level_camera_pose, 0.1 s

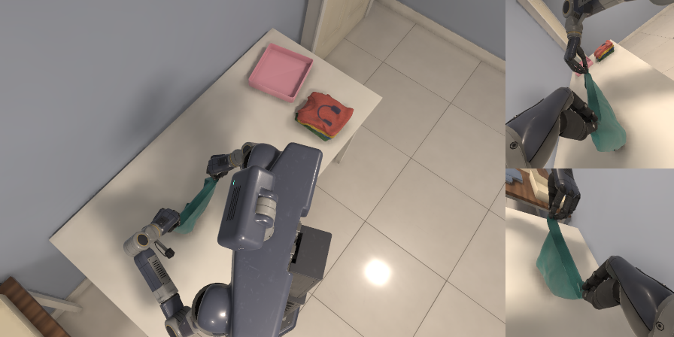R -116 1485 627, -18 98 -1, -98 -18 -7, 0, tips 14 36 125, 21 50 125, 4 49 126, -13 47 121, -28 49 109. L -258 1483 432, 11 98 18, -51 21 -83, 0, tips 14 -36 125, 22 -48 125, 4 -49 126, -13 -47 122, -27 -49 109. Base. Camera 1747, 2 91 41, 100 -2 0
R471871407482598499402482493000t500500500i500500500m500500500r500500500l500500500 L435871358511598518449521417000t500500500i500500500m500500500r500500500l500500500 B500500500

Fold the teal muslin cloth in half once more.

R470871406483598499402483496001t503516495i499490497m500496498 L435870357511598519450521416000t502484494i499508496m500505498
